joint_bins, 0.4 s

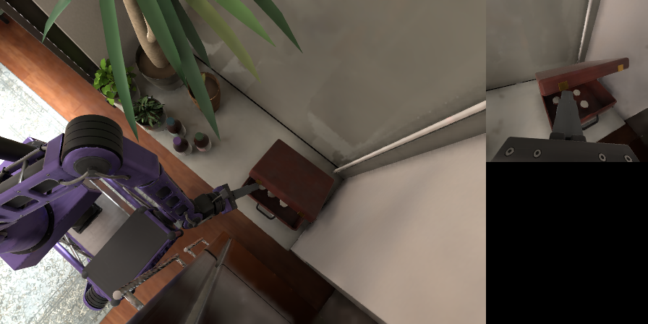R joints -67 66 -27 110 -23 -60 -150, 422 477 226, 38 77 -51, 90 -44 -1, 0. Torso joints 56. Camera 444 390 1154, -11 14 -98, 77 64 0

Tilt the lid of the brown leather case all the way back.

124 116 127 113 117 133 133 0 128
